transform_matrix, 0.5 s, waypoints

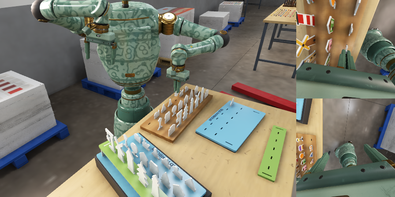R 438 -106 312, 2 -16 -99, -28 -95 15, 110. L 347 263 84, 0 0 -100, -62 -78 0, 3. Base. Camera 1323 88 627, -86 1 -52, 3 100 -3
right matrix: 0.959 -0.284 0.023 0.438 -0.277 -0.947 -0.162 -0.106 0.068 0.150 -0.986 0.312; gripper: 0.110
left matrix: 0.782 -0.623 -0.002 0.347 -0.623 -0.782 -0.004 0.263 0.002 0.004 -1.000 0.084; gripper: 0.003
base: 0.000 0.000 0.000

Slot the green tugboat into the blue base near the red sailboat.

right matrix: 0.959 -0.284 0.023 0.438 -0.277 -0.947 -0.162 -0.105 0.068 0.149 -0.986 0.312
left matrix: 0.784 -0.621 -0.004 0.395 -0.621 -0.784 -0.001 0.336 -0.002 0.003 -1.000 0.151; gripper: 0.000
base: 0.000 0.000 -0.001
